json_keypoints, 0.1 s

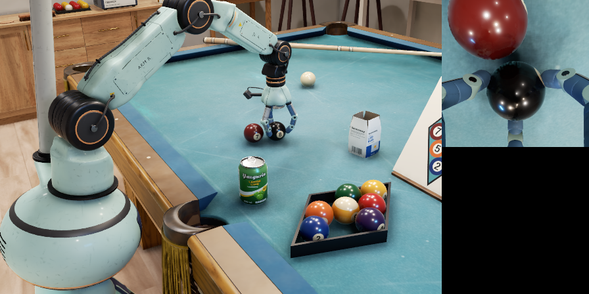R 586 138 42, 1 0 -100, 93 36 1, 57, tips 0 -37 146, 33 20 146, -30 17 146. Base. Camera -173 -1098 664, 37 83 -42, 90 -43 -6
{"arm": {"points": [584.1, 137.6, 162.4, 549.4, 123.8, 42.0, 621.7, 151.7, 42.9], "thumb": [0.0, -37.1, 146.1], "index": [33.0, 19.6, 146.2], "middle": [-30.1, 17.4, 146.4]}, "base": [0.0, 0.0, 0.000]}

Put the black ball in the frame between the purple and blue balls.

{"arm": {"points": [583.7, 137.2, 172.5, 556.1, 126.1, 52.1, 614.3, 148.6, 52.9], "thumb": [0.0, -17.1, 139.6], "index": [8.5, 5.3, 136.7], "middle": [-7.7, 4.6, 137.0]}}
